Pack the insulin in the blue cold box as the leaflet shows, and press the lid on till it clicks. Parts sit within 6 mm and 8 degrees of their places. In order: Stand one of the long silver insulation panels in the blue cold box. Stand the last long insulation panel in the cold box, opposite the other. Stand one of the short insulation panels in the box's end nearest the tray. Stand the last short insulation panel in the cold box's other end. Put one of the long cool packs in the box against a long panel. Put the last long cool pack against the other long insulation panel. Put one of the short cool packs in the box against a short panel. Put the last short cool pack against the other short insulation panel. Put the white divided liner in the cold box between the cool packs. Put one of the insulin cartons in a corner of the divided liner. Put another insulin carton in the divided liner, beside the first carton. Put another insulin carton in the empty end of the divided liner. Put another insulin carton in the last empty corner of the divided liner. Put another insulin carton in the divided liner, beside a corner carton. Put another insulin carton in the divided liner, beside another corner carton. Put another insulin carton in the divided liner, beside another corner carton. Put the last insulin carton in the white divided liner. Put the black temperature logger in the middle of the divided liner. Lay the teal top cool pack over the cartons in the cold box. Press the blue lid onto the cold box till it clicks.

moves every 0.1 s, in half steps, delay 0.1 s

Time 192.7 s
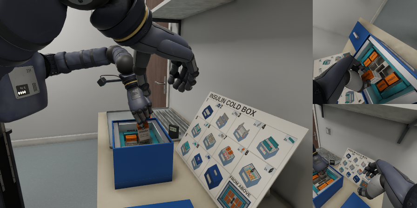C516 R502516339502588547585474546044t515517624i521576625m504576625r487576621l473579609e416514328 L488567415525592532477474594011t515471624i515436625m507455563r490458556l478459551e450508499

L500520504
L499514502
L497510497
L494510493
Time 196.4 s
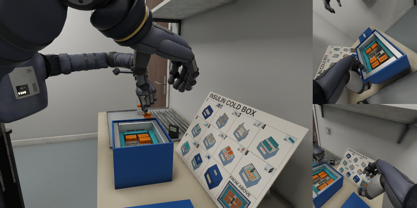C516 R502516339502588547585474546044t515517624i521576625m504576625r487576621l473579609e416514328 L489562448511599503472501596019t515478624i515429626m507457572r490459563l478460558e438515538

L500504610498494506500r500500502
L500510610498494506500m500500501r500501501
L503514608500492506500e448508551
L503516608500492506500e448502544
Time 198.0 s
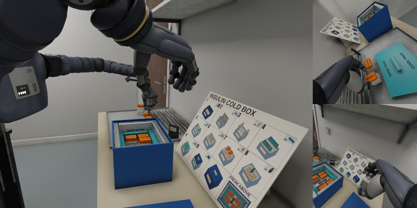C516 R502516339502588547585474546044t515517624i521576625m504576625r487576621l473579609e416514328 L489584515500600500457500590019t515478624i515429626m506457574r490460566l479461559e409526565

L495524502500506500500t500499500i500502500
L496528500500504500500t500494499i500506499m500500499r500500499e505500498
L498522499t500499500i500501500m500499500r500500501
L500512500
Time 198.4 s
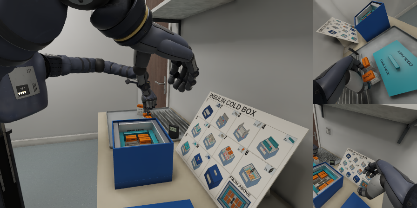C516 R502516339502588547585474546044t515517624i521576625m504576625r487576621l473579609e416514328 L488588515500600500460500591017t515476624i515431625m506457574r490460566l479461559e409526565

Lt500501500r500500501
Lm500500501
Lt500496500i499505500
Lt500496500
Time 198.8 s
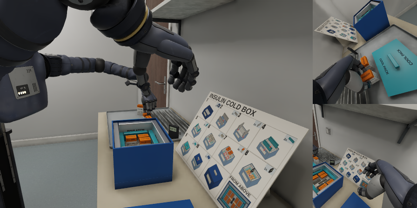C516 R502516339502588547585474546044t515517624i521576625m504576625r487576621l473579609e416514328 L489590515500600500460500591017t515475624i515430626m506456574r490460567l479461559e409526565

Lt500496500i500506500
Lt500496500i501507500
Lt500498500i501505499r500500499
Lt501493498i501508497m500500498r500500497l500500498
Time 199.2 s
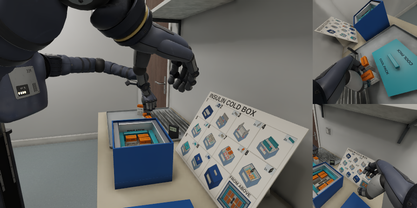C516 R502516339502588547585474546044t515517624i521576625m504576625r487576621l473579609e416514328 L489590515500600500460500591012t515473625i515435626m506457574r490460567l479461559e409526565

L500496500t501489497i501510496m500500497
L499478497i501509497r500500497l501500497
L498452493t501488497i501510497m500500497r500500497
L498430484502502501500m500500497r500500497l501499498
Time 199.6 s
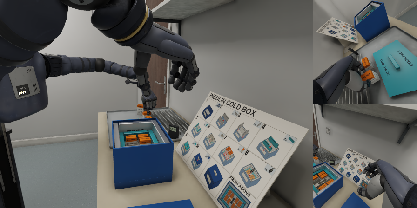C516 R503516339502588547585474546044t515517624i521576625m504576625r487576621l473579609e416514328 L489587515500600500459500591010t515472624i515436625m506456572r490460563l479460557e409526565

L498416471503502503500m500500497r500500497l500500498
L499414454502502505500
L498420439502504505500t501490498m500500497r500500497l500500498
L496430428504504506500e535472475
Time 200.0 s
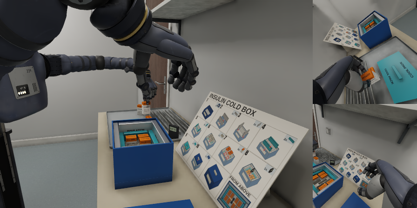C516 R502516339502588547585474546044t515517624i521576625m504576625r487576621l473579609e416514328 L488569507498600501461498592010t515472624i515436625m506456568r490460560l479460554e411522564

L494438416504504506500
L493448407504504506500t501489497i501510498m500500497r500499498l500499498
L495456403506506507500
L496464402506506507500
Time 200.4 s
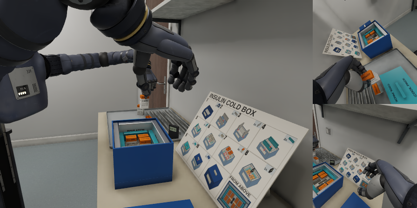C516 R502516339502588547585474546044t515517624i521576625m504576625r487576621l473579609e416514328 L487556488493600505464493593010t515472624i515436625m506456565r491460558l479459552e420517557

L494470399503504508500i502511497m500499498r499499499l500499499e555472442
L493476396503504508500e553472437
L494482395506506507500e551474430
L492486394506506507500r500498499
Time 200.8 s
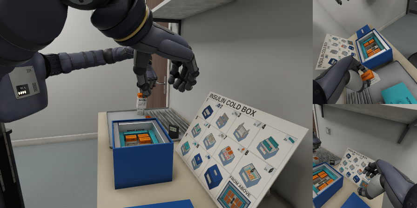C516 R502516339502588547585474546044t515517624i521576625m504576625r487576621l473579609e416514328 L485550466488599510469487594011t515471624i515436626m506455563r490459556l478458551e432511545

L494486395506506507500
L494494395506506507500
L494498395504504506500e535484411
L493506396504504506500
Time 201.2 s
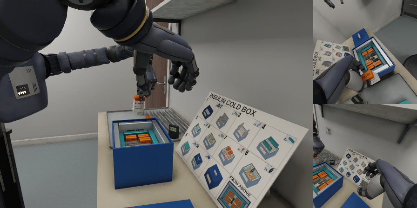C516 R503516339502588547585474546044t515517624i521576625m504576625r487576621l473579609e416514328 L484548442483597515474481595011t515471624i515436626m506455563r490457556l478458551e443507526

L492514400507506505500
L493528409505506504500
L496540423503504503500
L498552445503502503500e509520443
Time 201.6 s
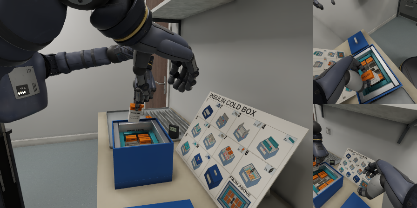C516 R502516339502588547585474546044t515517624i521576625m504576625r487576621l473579609e416514328 L483552421480596520479476595011t515471624i515436626m506455563r490457556l478458551e449507505

L497558464e505520465
L498546482500500500500
L500530496
L500514500
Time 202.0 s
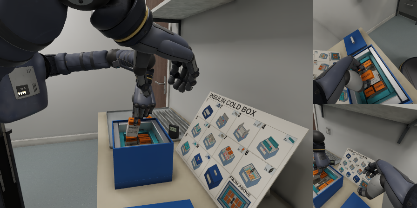C516 R503516339502588547585474546044t515517624i521576625m504576625r487576621l473579609e416514328 L482563414478595522480474594011t515471624i515436626m506455563r490457556l478458551e451511496

hold
hold
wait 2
L500516500
L500532500499498502500
